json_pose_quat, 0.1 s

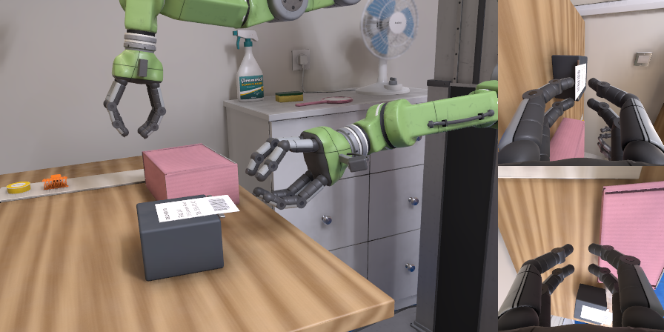R 721 -187 155, 19 -2 -98, -97 12 -19, 22, tips 18 -19 147, 18 19 147, -18 19 147, -18 -19 146. L 617 118 99, 96 -12 -24, 24 -6 97, 20, tips 18 18 147, 18 -18 147, -18 -18 146, -18 18 146. Base. Camera 959 686 310, -47 -84 -27, -86 50 -5
{"right": {"position": [0.721, -0.187, 0.155], "rotation": [0.064, -0.660, 0.745, -0.072], "gripper": 0.022, "thumb": [0.018, -0.019, 0.147], "index": [0.018, 0.019, 0.147], "middle": [-0.018, 0.019, 0.147], "ring": [-0.018, -0.019, 0.146]}, "left": {"position": [0.617, 0.118, 0.099], "rotation": [0.454, 0.599, 0.512, 0.416], "gripper": 0.020, "thumb": [0.018, 0.018, 0.147], "index": [0.018, -0.018, 0.147], "middle": [-0.018, -0.018, 0.146], "ring": [-0.018, 0.018, 0.146]}, "base": [0.000, 0.000, 0.000]}

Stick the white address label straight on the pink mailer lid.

{"right": {"position": [0.722, -0.188, 0.155], "index": [0.018, 0.020, 0.146]}, "left": {"position": [0.620, 0.117, 0.095], "rotation": [0.457, 0.596, 0.510, 0.419], "middle": [-0.018, -0.018, 0.147], "ring": [-0.018, 0.019, 0.147]}}
